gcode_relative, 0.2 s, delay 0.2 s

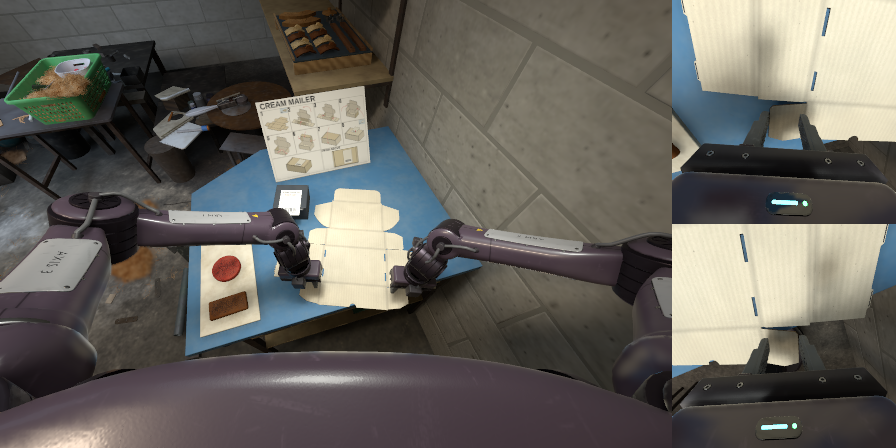R 377 -198 36, 1 7 -100, -7 -99 -7, 42. L 397 88 36, -1 -8 -100, -7 -99 8, 43. Base. Head 0 56. Camera 128 -1 765, 56 0 -83, 0 -100 0

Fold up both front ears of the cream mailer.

T1 G91 G1 X-2.7 Y0.9 Z-7.4 A1.0 B-0.4 C0.0 S42.2
T2 G91 G1 X-2.8 Y0.3 Z-6.7 A-1.7 B0.1 C-0.1 S42.4
